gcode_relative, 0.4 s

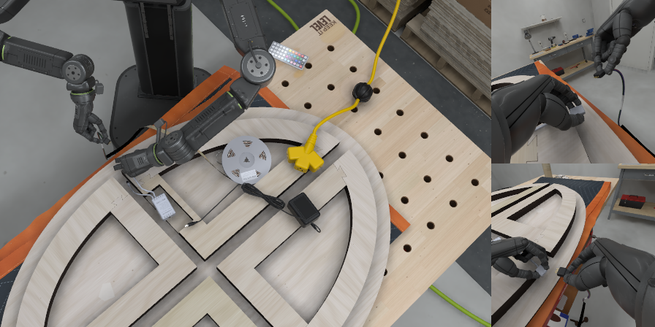R 499 -77 96, 24 61 -75, 79 -57 -21, 0, tips 13 31 104, 14 48 105, 5 38 53, -9 36 47, -18 35 43. L 548 -16 56, -26 -43 -87, -56 80 -23, 12, tips 13 -26 104, 20 -50 105, 5 -51 105, -8 -34 52, -18 -33 47. Camera 1195 257 1643, -39 4 -92, -5 100 6

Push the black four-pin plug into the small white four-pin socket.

T1 G91 G1 X3.1 Y1.6 Z-3.9 A-1.5 B-0.1 C-0.5 S0.2
T2 G91 G1 X0.3 Y-0.3 Z3.1 A0.0 B0.0 C0.0 S0.0
T2 M100 (thumb) 1.1 -14.2 -8.4
T2 M100 (index) -1.9 6.8 -3.0
T2 M100 (middle) 0.1 8.0 -3.8
T2 M100 (ring) 0.1 0.1 -1.9
T2 M100 (little) -0.2 -1.1 -2.1
